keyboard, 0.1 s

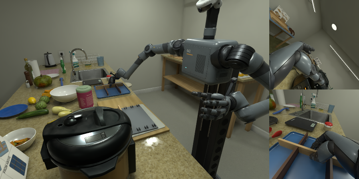R -276 563 1479, -45 89 -10, -32 -6 94, 12, tips 16 31 124, 25 59 125, 6 60 124, -14 42 57. L 228 247 483, -98 -17 7, 6 6 100, 96, tips 17 13 122, 29 -106 123, 6 -107 125, -18 -107 121. Base. Camera 598, -1 39 92, 100 2 0

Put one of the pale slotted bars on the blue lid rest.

R> z13 thumb 0 3 0 ring 0 0 2
